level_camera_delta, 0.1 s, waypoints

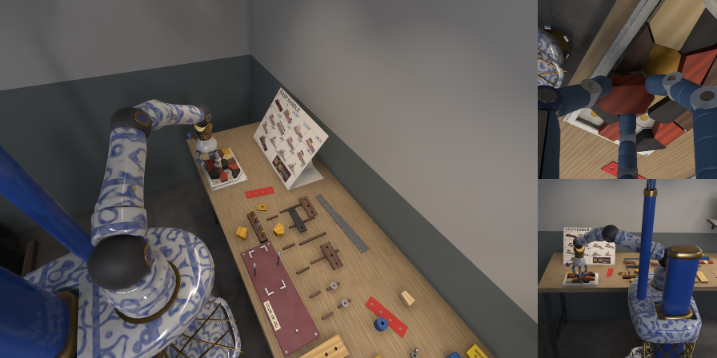R -240 778 811, 0 100 2, 85 -1 53, 35, tips 0 -25 146, 23 14 146, -22 13 146. Base. Camera 842, 3 74 68, 100 -4 0

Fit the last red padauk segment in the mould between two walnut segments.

R499503501501500499486t500514495i483490493m517489492 B500500500
